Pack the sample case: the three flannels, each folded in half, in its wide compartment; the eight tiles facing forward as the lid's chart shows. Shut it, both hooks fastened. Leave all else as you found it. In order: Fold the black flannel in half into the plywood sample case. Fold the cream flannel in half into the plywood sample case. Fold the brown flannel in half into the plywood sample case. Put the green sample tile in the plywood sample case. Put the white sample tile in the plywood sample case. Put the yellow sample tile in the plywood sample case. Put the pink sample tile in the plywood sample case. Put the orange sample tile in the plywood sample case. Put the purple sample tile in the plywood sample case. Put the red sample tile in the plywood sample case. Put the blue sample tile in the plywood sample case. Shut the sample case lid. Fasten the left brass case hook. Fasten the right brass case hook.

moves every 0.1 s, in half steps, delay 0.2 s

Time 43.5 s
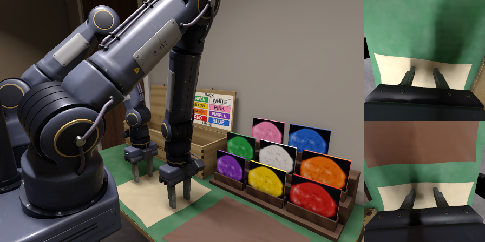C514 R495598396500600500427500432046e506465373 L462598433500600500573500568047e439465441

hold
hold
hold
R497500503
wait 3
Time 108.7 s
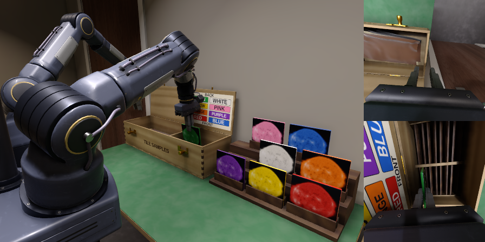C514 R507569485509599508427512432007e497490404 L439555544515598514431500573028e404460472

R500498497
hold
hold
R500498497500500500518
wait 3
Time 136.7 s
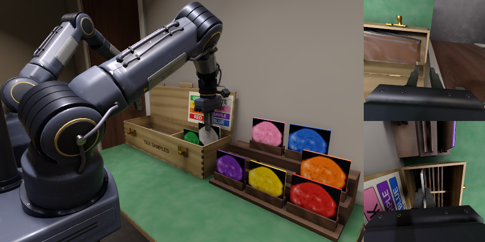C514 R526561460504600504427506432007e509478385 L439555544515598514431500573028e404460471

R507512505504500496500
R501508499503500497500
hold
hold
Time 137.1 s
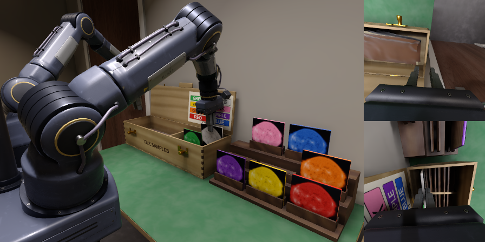C514 R528563462509599508427512432007e509478385 L439555544515598514431500573028e404460471

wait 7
R501500499
R501504499
R501506499
R499508499
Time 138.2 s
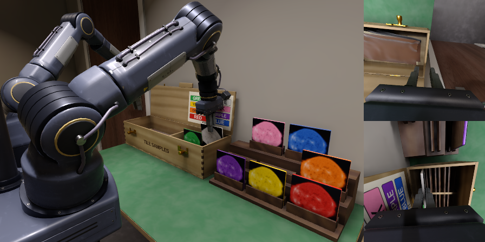C514 R528564462509599508428512432007e509478385 L439555544515598515431500573028e404460471

R499508499
R499510499
R501510499
R501512499
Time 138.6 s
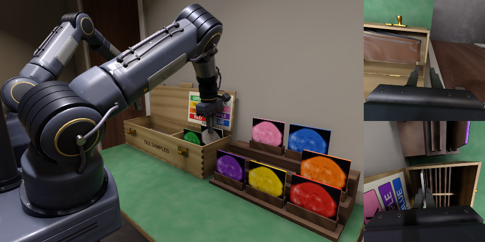C514 R528566463509599508428512432007e509479385 L439555544515598515431500573028e404460471

R500510497
R500510497
R500508497
R499506499
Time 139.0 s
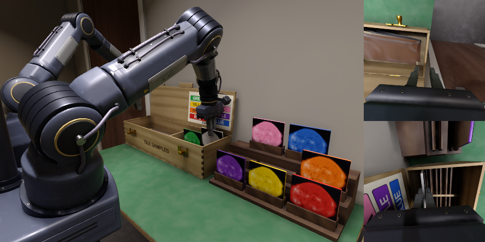C514 R528568463509599508428512432007e509481386 L439555544515598514431500573028e404460471

R499504499
hold
hold
hold
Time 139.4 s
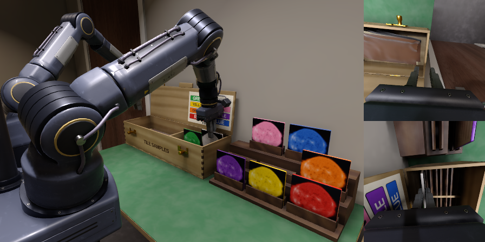C514 R528570463509599508428512432007e510482386 L439555544515598515431500573028e404460471

R500498497500500500518
hold
hold
R499498499
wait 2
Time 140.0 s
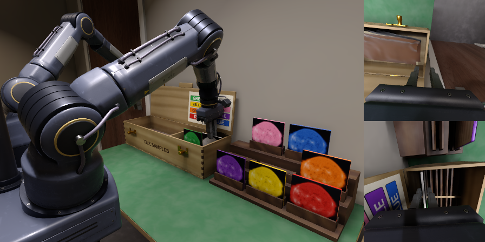C514 R529570463509599508427512432022e510482387 L439555544515598515431500573028e404460471

hold
hold
hold
hold
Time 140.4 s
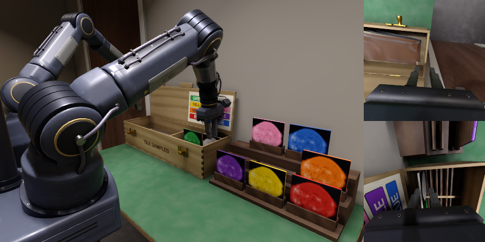C514 R528570463509599508428512432025e510482387 L439555544515598515431500573028e404460471

hold
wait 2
R498478494
R495460488499500501500
R493448477497500503500
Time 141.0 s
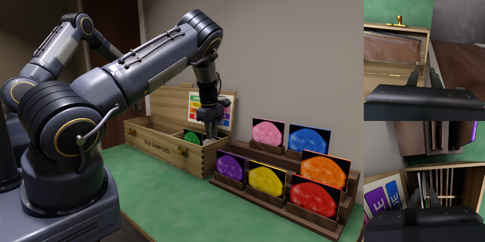C514 R528570463509599508428512432025e510482387 L439555544515598515431500573028e404460471

R495454461496500504500
R511460434495500507500
R527472409495500507500
R539480390494500505500e525474419
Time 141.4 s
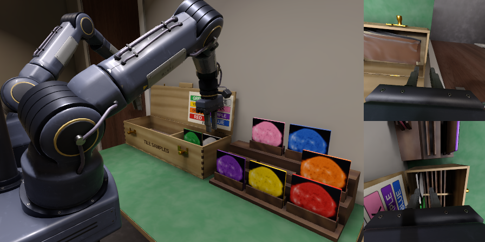C514 R528561458507600506427509432025e509476382 L439555544515598514431500573028e404460471

R541488389494500505500
R543496395496500504500
R541504399497500505500
R543508401
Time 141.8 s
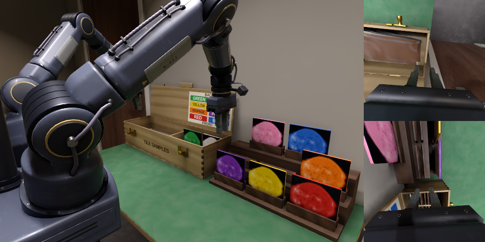C514 R535557436503600503427504432025e513470367 L439555544515598514431500573028e404460471

R544512402497500503500
R545516404
R545518409499500501500
R546520416499500501500
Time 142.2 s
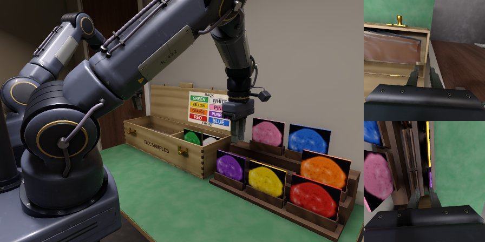C514 R544560416501600501427501432025e514467353 L439555544515598514431500573028e404460472

R547522423
R545528436
R539534447
R522540467
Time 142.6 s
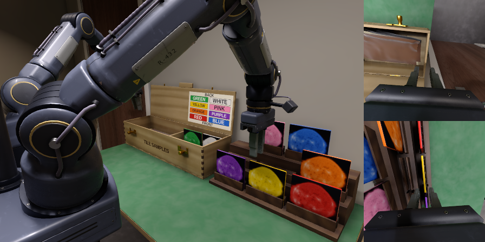C514 R554564400500600500427500432025e515467343 L439555544515598515431500573028e404460472

R508540488
R499534499
R497524500
R496512498
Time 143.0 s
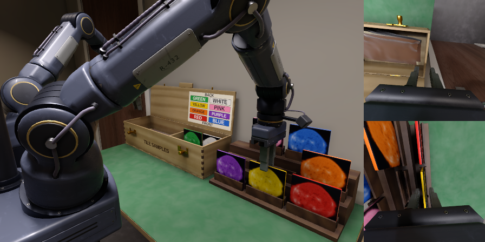C514 R558572395500600500427500432025e518471341 L439555544515598515431500573028e404460472

R499502499
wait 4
R497498500
R497498503
hold
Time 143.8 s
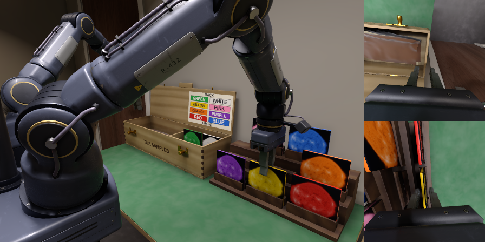C514 R558575395500600500427500432025e519473341 L439555544515598515431500573028e404460472

hold
hold
R499498499500500500493
hold
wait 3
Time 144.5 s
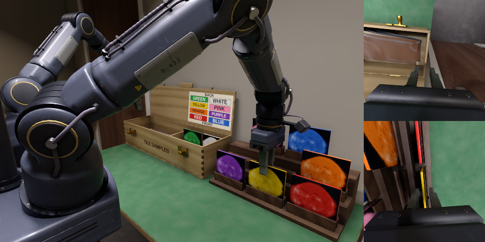C514 R558575395500600500427500432025e519473342 L439555544515598515431500573028e404460472

R499498499500500500493
hold
R499498499500500500497
hold
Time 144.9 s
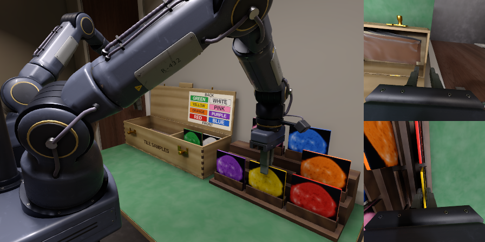C514 R558575395500600500427500432011e519473342 L439555544515598515431500573028e404460472

R499500499500500500497
hold
hold
hold
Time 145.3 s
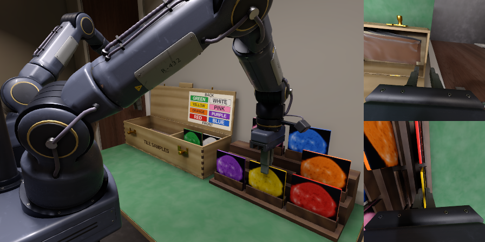C514 R558574395500600500427500432007e519473342 L439555544515598515431500573028e404460472

hold
R497490497e500502494
R497478497
R499460499
R499448501
R499440501
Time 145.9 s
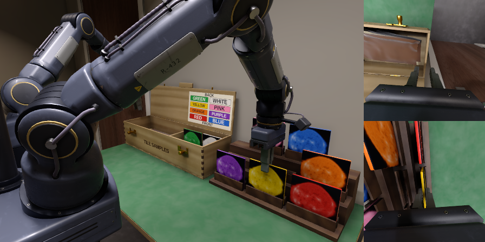C514 R558572395500600500427500432007e519473341 L439555544515598515431500573028e404461471

R499434499
R499426499
R499420501
R500416503
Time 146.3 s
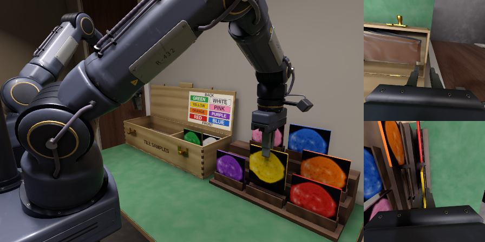C514 R558560395500600500427500432007e515467339 L439555544515598515431500573028e404460471

R497424503
R492440512
R483462526
R467478550
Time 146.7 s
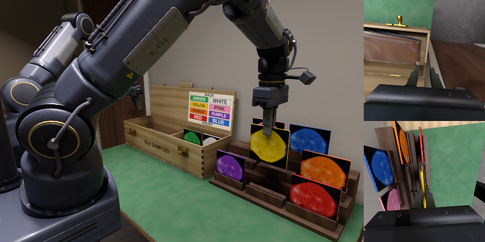C514 R558544396500600500427500432007e510462338 L439555544515598515431500573028e404460471

R452484575
R441488590
R438492593e505510554
R440494589e505512554
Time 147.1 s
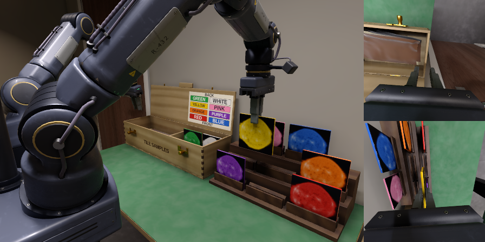C514 R551540408500600500427500432007e509460343 L439555544515598515431500573028e404460471

R443496586
R443498586
R443498583
R441498584
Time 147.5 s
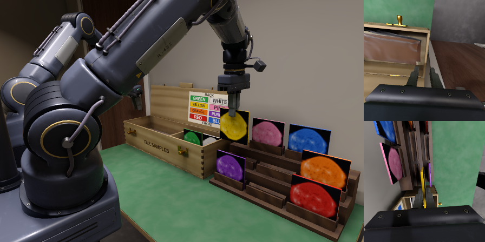C514 R539539426500600500427500432007e510462354 L439555544515598515431500573028e404460471

R441498584
R441500584
R443500580
R444500579
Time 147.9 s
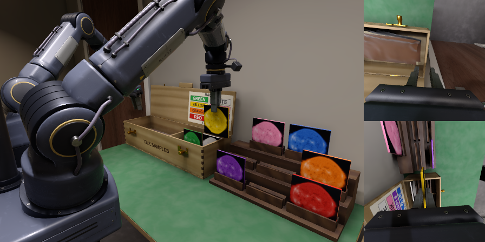C514 R527539444500600500427500432007e508465368 L439555544515598515431500573028e404460471

R446498578
R449498572
R451500568
R455500561
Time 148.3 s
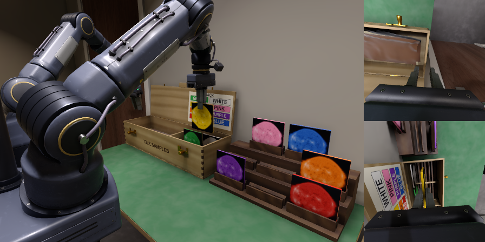C514 R516539461500600499427500432007e504469382 L439555544515598515431500573028e404460471

R461500556
R463502552
R466504546
R472502535
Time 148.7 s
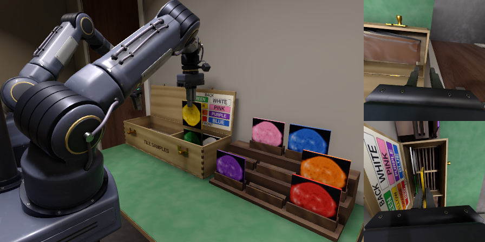C514 R508540474500600499427500432007e497475395 L439555544515598515431500573028e404460471

R482500524
hold
hold
hold
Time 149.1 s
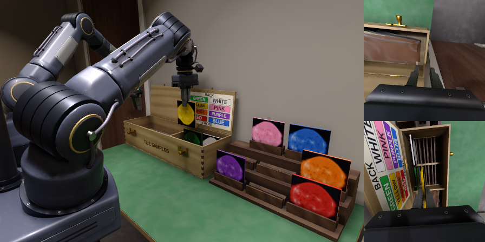C514 R503541481500600499427500432007e492479403 L439555544515598515431500573028e404460471

hold
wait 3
R500498494
hold
hold
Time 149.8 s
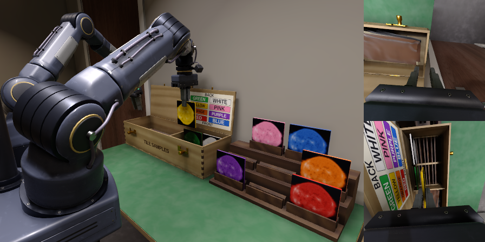C514 R503541481500600500427500432007e492480403 L439555544515598514431500573028e404460471

hold
R499508496e507512502
R499522496
R499538496
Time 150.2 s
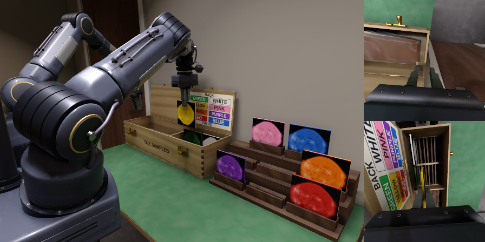C514 R503541481500600500427500432007e492479403 L439555544515598514431500573028e404460471

R499546499
R497552497
R499552499
R499554496
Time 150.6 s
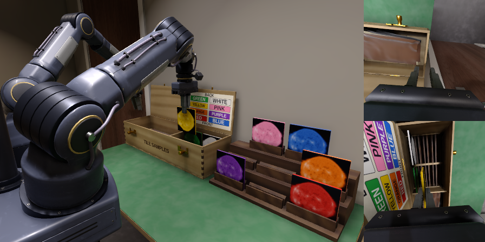C514 R503549481500600500427500432007e494482403 L439555544515598514431500573028e404460471

R500550497
R499542496
R499526499
R500512497
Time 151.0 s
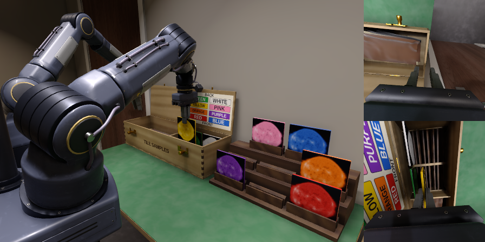C514 R502561481500600500427500432007e495486404 L439555544515598514431500573028e404460471

hold
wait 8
R497500497
R499504499
R499506499
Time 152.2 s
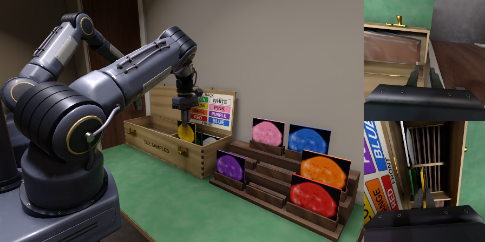C514 R502563481500600500427500432007e496487404 L439555544515598514431500573028e404460471

R499508499
R499508499
R499510496
R500510497
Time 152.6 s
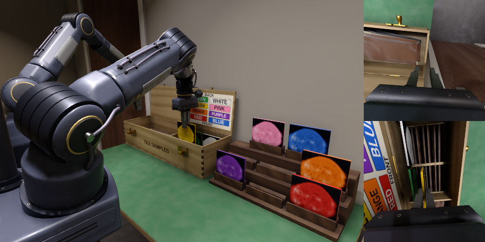C514 R502565481500600500427500432007e496488405 L439555544515598514431500573028e404460471

R500510497
R500510497
R500510497
R499510496
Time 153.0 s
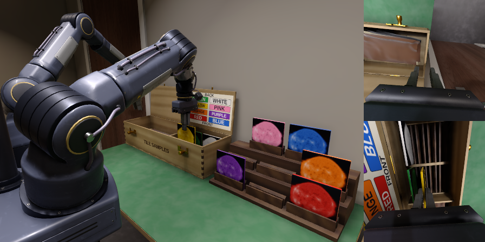C514 R502567481500600500427500432007e496489405 L439555544515598514431500573028e404460471

R499508496
R499508496
R500510497
R500510497
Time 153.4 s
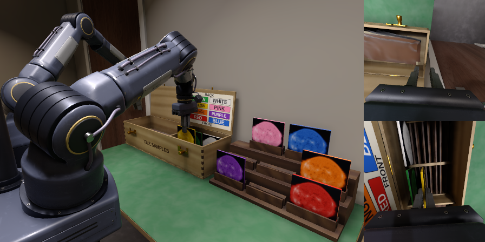C514 R502570481500600500427500432007e496490405 L439555544515598514431500573028e404460471

R500510497
R500508497
R500510497
R500508497
